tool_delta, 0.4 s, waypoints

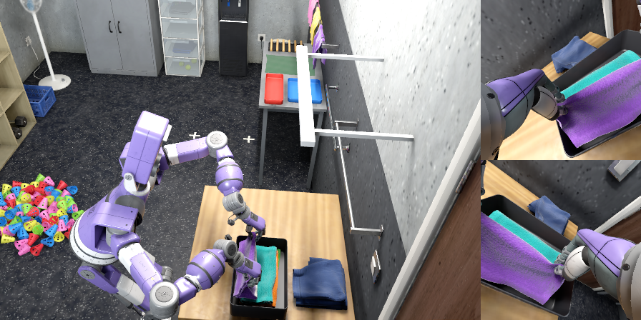R 69 1462 958, -4 100 1, 99 4 -11, 0, tips 15 36 124, 22 52 126, 4 51 124, -13 47 122. L 93 1462 1165, -4 100 0, -99 -4 11, 3, tips 15 -36 124, 22 -54 127, 5 -55 127, -12 -47 121. Base. Camera 2391, 1 66 75, 100 -2 0

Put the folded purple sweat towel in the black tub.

R500541538503500500500t505535482i497475487m501490495r500500500 L500460538496499500497t504464482i496525488m500514493r500499500 B500500500
